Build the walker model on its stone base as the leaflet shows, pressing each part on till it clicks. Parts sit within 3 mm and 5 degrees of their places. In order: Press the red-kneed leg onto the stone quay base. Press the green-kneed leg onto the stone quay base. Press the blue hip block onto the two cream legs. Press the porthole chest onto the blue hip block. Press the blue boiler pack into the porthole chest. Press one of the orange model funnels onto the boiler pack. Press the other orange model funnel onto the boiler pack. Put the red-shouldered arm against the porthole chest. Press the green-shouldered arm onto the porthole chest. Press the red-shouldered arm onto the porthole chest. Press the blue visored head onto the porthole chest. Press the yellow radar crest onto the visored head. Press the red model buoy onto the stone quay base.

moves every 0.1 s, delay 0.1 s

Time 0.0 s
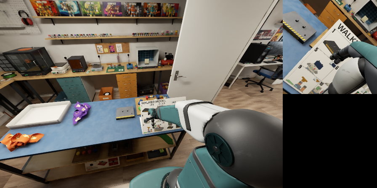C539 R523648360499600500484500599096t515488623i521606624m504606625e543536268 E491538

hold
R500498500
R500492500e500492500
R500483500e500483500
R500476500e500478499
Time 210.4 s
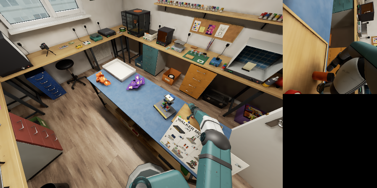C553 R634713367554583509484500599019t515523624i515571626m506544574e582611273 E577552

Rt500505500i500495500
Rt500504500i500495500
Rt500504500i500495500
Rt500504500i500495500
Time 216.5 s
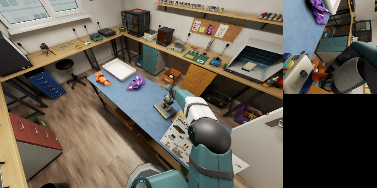C553 R570663383549583526450502587005t515532624i516560625m507544567e553573270 E577552

hold
hold
R500501500500501501500
R500502500
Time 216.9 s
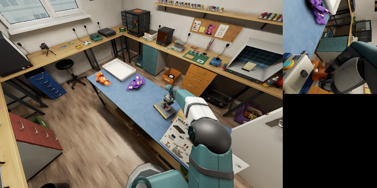C553 R570663383549583526451502587005t515532624i516560625m507544567e553573270 E577552

hold
Rt501506498i500496499
hold
hold
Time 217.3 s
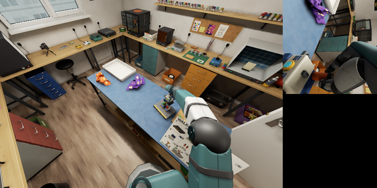C553 R570663383548584526451501587005t515532624i515561626m507544567e553574270 E577552

Rt500502499i500497499
Rt500499501i500499500
Rt500497501i500502500
Rt500496500i500504499
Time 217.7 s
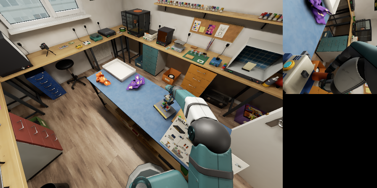C553 R570663383548584526451501587007t515531624i515561626m507544567e553574270 E577552

Rt500490499i500511499m500500502
Rt500491500m500500505
hold
Rm500500505
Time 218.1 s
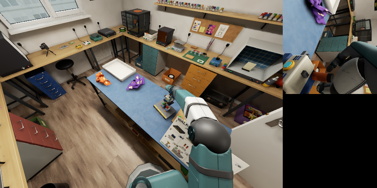C553 R570663383548584526451501587020t515522624i515571625m507544570e553574270 E577552

hold
hold
Rm500500501
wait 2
R499488499499501501500
R497476499499502503500
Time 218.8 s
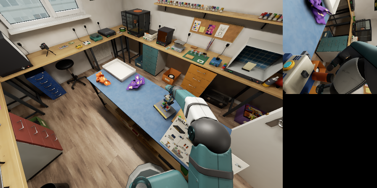C553 R570663383548584526451501587022t515521625i515572625m507544574e553574270 E577552

R498468499499508509500
R501468500498515515500t500506500i500497501
R503474502497519518500
R504481503496520519500t500506500i500496500
